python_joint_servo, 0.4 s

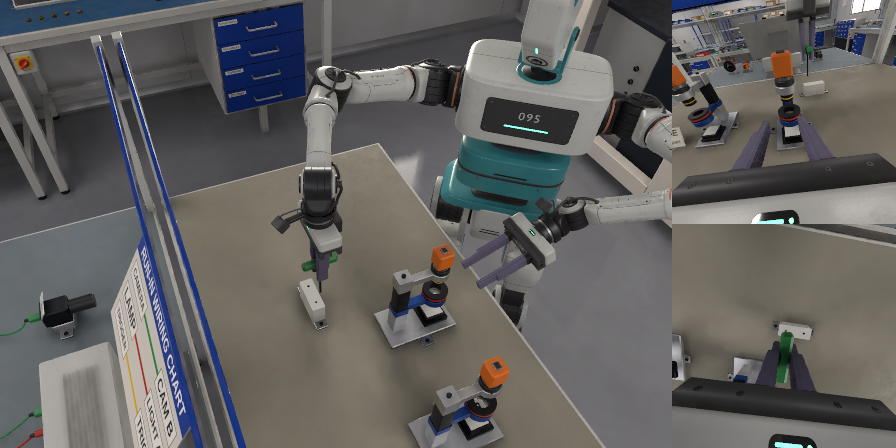R joints 112 43 -116 64 -71 88 67, 565 -374 172, -1 0 -100, -77 -64 0, 17. L joints 103 31 -131 131 -16 -45 -65, 446 -47 140, 59 -72 -37, -77 -63 0, 52. Torso joints 389. Base. Camera 1295 -134 1135, -66 -19 -73, -28 96 1
right.servo_j([1.956, 0.757, -2.021, 1.114, -1.244, 1.543, 1.170])
right.gripper.move(0.017)
left.servo_j([1.805, 0.540, -2.285, 2.289, -0.272, -0.786, -1.135])
left.gripper.move(0.052)
torso.move(0.389)
base.move(0.000, 0.000, 0.000)

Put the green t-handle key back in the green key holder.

right.servo_j([1.908, 0.772, -2.037, 1.109, -1.254, 1.486, 1.159])
right.gripper.move(0.000)
left.servo_j([1.951, 0.758, -2.320, 2.404, 0.068, -0.602, -1.438])
torso.move(0.387)
